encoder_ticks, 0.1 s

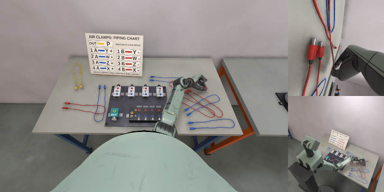R joints 23 28 65 -55 -48 -7, 676 -437 43, -22 -84 -50, 96 -26 3, 1, tips 20 42 149, 21 70 151, 8 54 75, -13 52 67. Torso joints 673. Base. Head 0 56. Camera 101 0 782, 56 0 -83, 0 -100 0
2308,2369,2791,1422,1506,1966,1,20,42,149,21,70,151,8,54,75,-13,52,67,673,0,0,2048,2049,2685

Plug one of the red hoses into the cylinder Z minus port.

2309,2367,2807,1441,1495,1951,0,21,55,145,23,58,147,8,53,76,-13,52,67,674,0,0,2048,2049,2685
